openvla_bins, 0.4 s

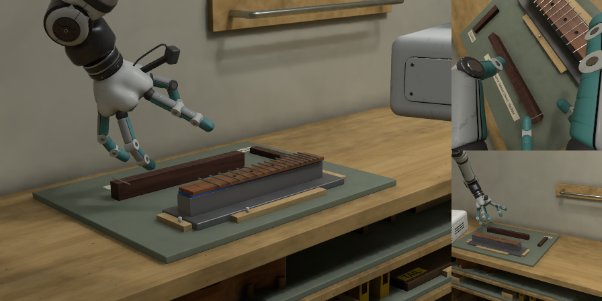R -117 -24 1258, 45 70 56, -62 70 -37, 110, tips 0 -63 147, 113 -37 129, 37 51 147, -37 51 147, -113 -37 129. Base. Camera 415, -2 -97 -26

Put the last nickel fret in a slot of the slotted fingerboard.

104 144 147 130 130 126 178 128 128 128 128 128 128 128 128 128 128 128 128 128 128 128 128 128 128
